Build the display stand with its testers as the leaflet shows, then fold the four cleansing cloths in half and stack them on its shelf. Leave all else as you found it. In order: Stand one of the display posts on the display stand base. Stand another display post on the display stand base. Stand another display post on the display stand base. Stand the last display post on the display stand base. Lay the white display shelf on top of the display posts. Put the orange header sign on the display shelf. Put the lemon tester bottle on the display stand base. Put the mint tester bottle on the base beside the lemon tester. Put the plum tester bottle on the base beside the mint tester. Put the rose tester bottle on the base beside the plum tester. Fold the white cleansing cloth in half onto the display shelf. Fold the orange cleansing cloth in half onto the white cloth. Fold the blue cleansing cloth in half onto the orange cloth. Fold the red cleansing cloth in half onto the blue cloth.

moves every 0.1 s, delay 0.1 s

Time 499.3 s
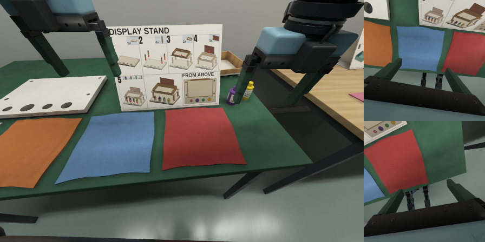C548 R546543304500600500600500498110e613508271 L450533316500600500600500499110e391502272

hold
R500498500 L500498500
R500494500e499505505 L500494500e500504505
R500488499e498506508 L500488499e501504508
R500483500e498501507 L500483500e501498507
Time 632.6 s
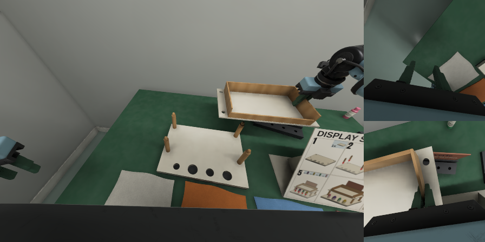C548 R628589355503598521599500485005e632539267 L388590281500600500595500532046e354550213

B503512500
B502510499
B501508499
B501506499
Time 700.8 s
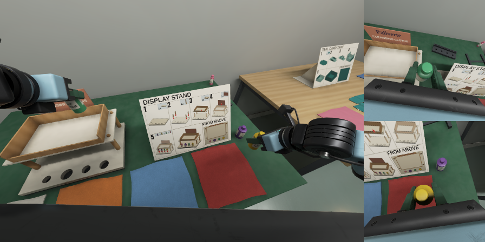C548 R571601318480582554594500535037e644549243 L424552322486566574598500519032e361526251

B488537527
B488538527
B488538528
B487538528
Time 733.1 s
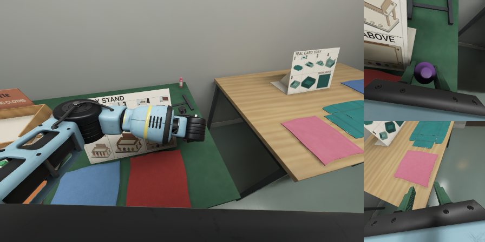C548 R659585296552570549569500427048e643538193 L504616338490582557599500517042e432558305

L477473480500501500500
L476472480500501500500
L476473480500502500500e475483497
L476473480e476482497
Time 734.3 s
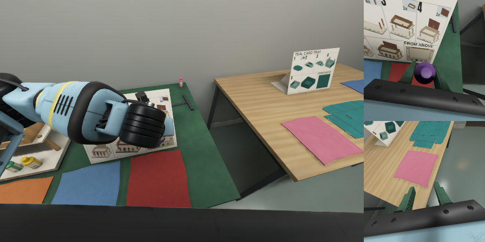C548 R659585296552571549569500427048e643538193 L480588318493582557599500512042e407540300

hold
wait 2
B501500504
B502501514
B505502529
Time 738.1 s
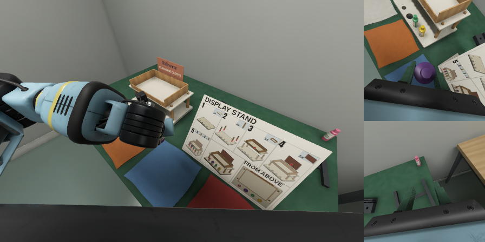C548 R659585296552570549569500427048e643538193 L480588318493582557599500512042e407540300

R509509511
R514515518
R518518523
R519519525501500499500
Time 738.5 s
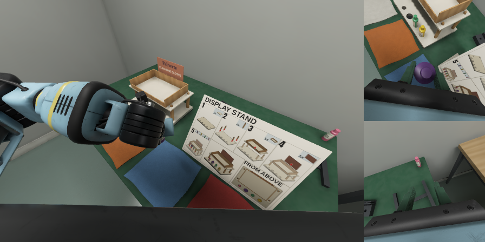C548 R664590301552571549569500427048e645539200 L480588318493582557599500512042e407540300

R519520525
R519520525
R519519525
R520520525
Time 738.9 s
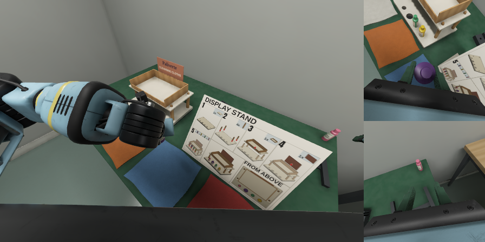C548 R672598312552570549569500427048e647542212 L480588318493582557599500512042e407540300

R520520525501499499500
R520519525
R519519525
R519519525
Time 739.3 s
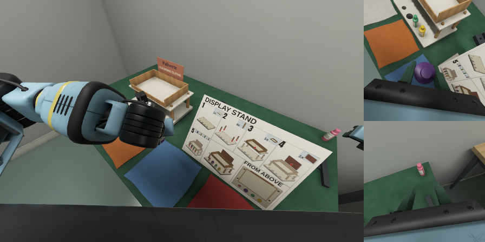C548 R681607323552569550569500428048e647545224 L480588318493582557599500512042e407540300

R519520525
R519520524501500499500
R519519524
R515515520
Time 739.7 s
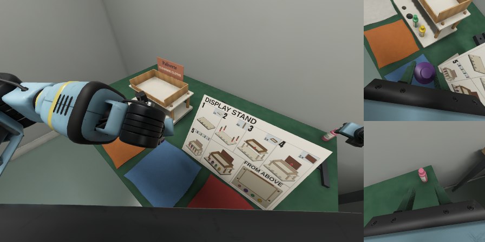C548 R689616334553568550569500428048e645551237 L480588318493582557599500512042e407540300

R511510514
R506505507
hold
hold
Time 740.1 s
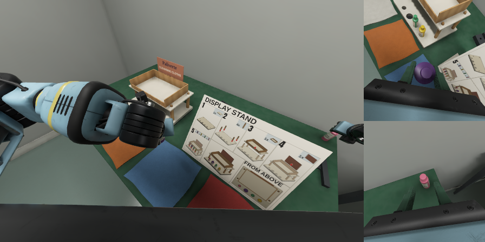C548 R693620339553568550569500428048e644553242 L480588318493582557599500512042e407540300

hold
R502503502
R504506504e498500510
R507510507
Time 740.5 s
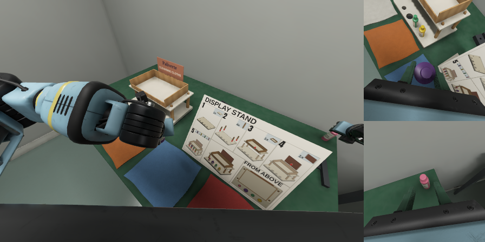C548 R694621340553568550569500428048e643553244 L480588318493582557599500512042e407540300

R509511509
R509513509
R510513509
R510513509
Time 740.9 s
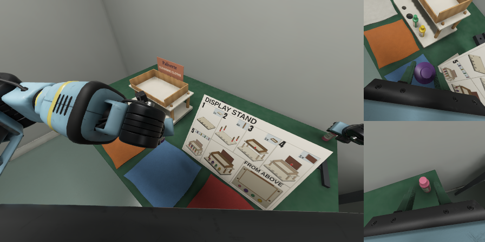C548 R698626344553568551569500428048e640556251 L480588318493582557599500512042e407540300

R510514509
R510514509
R509513510500500500497
R507511508
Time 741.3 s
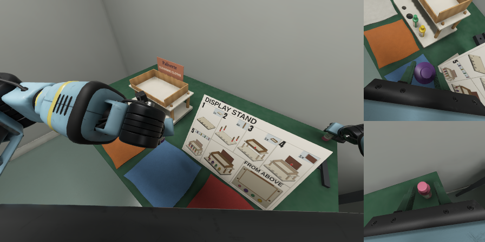C548 R702632347553568551569500428045e634563261 L480588318493582557599500512042e407540300

R506508506
hold
hold
hold
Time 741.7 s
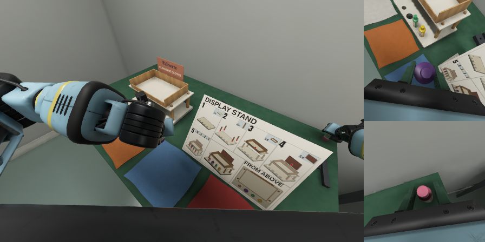C548 R703634349553568551569500428045e630566265 L480588318493582557599500512042e407540300

hold
R500500500500500500468
hold
hold
hold
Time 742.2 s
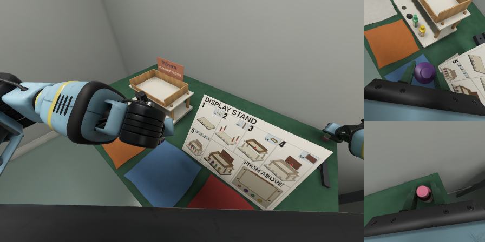C548 R703634349553568551569500428027e630566265 L480588318493582557599500512042e407540300

hold
hold
R499491499
R498481498
R496470495
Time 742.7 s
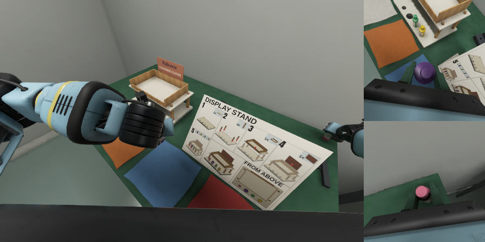C548 R703630349553568551569500428027e633563262 L480588318493582557599500512042e407540300

R492465491
R488466484
R483469478
R481473475
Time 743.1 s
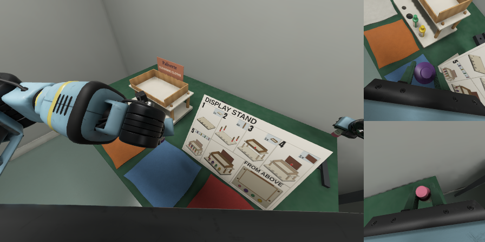C548 R698616342553568551569500428027e642552247 L480588318493582557599500512042e407540300

R479474474
R479474473500500500500
R479474474
R479476474
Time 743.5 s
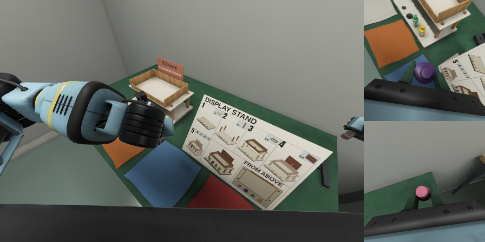C548 R689604331553568551569500428027e647546230 L480588318493582557599500512042e407540300

R478477473
R477479472
R475482472500499500500
R474485472
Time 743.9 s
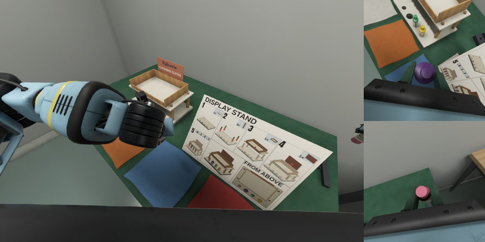C548 R679595319553567551569500428027e647543215 L480588318493582557599500512042e407540300

R473487471499499501500
R473487471499498501500e495498469
R473487471e494499469
R473487470e493497470
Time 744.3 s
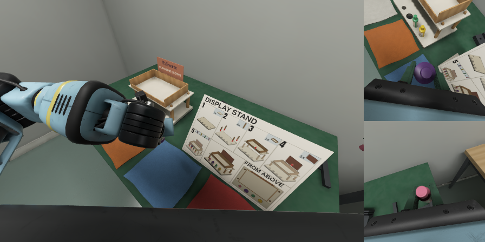C548 R668589306552568552571500429027e645541201 L480588317493582557599500512042e407540300

R473487471500499500500e492496473
R478492477e494498478
R485493484e495499485
R493496492
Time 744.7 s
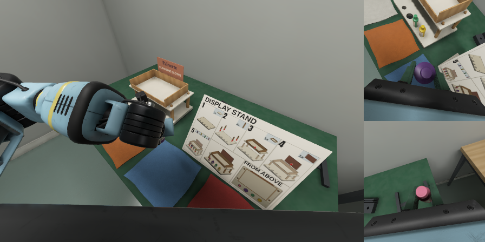C547 R659585297552567553571501430027e642541192 L480588319493581558599500512042e407540300

hold
hold
R500500500
B500500499
B499503494
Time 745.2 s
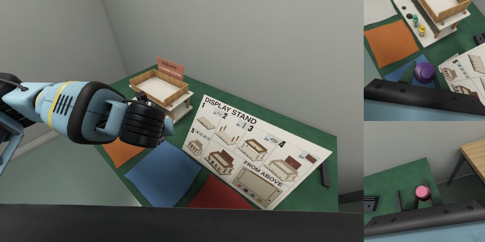C548 R658585296551568552571500430027e642541191 L480588318493582557599500512042e407540300

B498509483
B497516471
B496523459
B495528450
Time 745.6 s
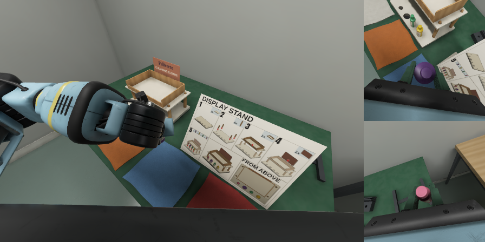C548 R658585296551568552571500430027e640541188 L480588318493582557599500512042e407540301

B495532443
B495534438
B495535436
B495535435
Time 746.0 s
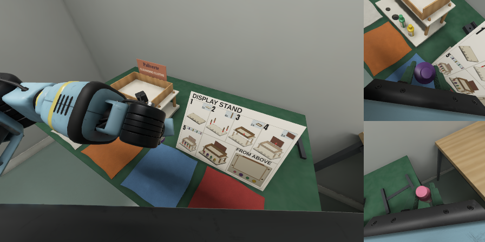C548 R658585296551568552571500430027e640541187 L480588318493582557599500512042e408540302

B495533439
B496530445
B496527451
B496521460
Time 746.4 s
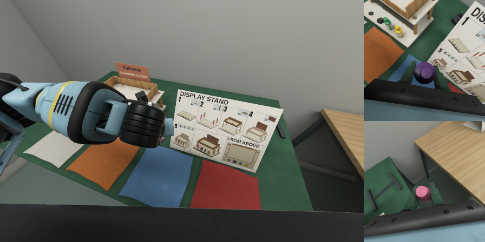C548 R658585296551568553571500430027e641541189 L480588318493582557599500512042e408540302

B497515471
B498509483
hold
B500502500
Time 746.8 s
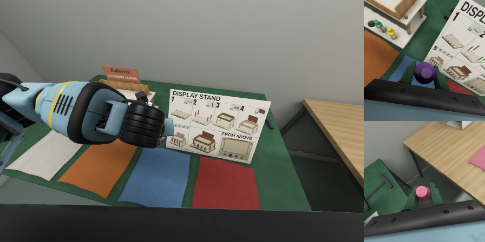C548 R658585296551568552571500430027e642541191 L480588318493582557599500512042e408540300

B501503500
B501506499
B501509498
B501512498
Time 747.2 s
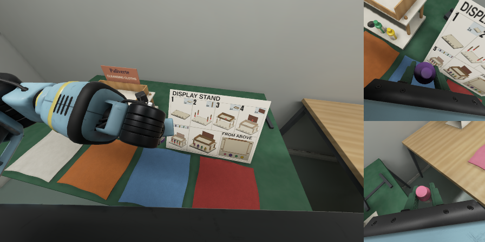C548 R658585296551568552571500430027e641541191 L480588318493582557599500512042e407540300

B501514498
B501516498
B501518497
B502520497
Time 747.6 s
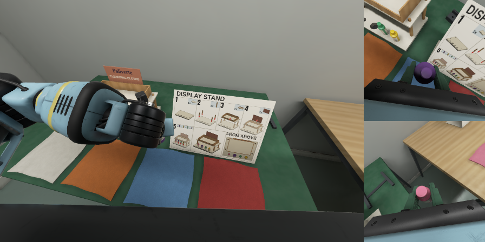C548 R658585296551568552571500430027e641541191 L480588318493582557599500512042e406540300

B502521497
B502523497
B502525496
B502528495
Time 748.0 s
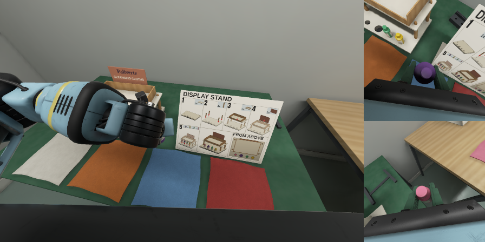C548 R658585296551568552571500430027e641541191 L480588318493582557599500512042e406540300

B502530495
B503531496
B503532496
B503533495
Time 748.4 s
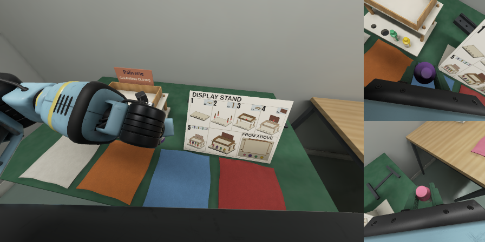C548 R658585296551568552571500430027e640541191 L480588318493582557599500512042e406540301

B503534494
B503536494
B503537494
B503538494
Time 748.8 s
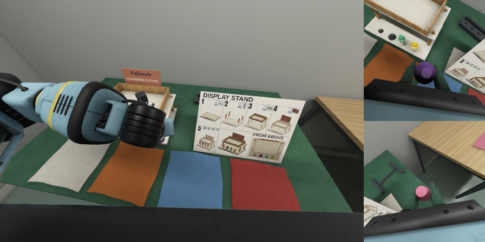C548 R658585296551568552571500430027e640541191 L480588318493582557599500512042e405540301

B504539494
B504539494
B504540494
B503541494
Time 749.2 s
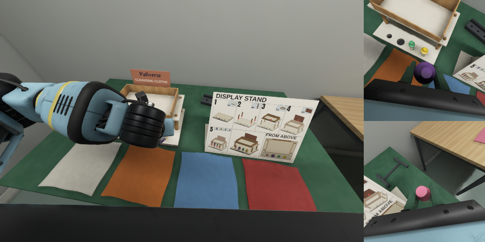C548 R658585296551568552571500430027e640541191 L480588318493582557599500512042e405540301

B503541494
B503541494
B504541494
B504540494
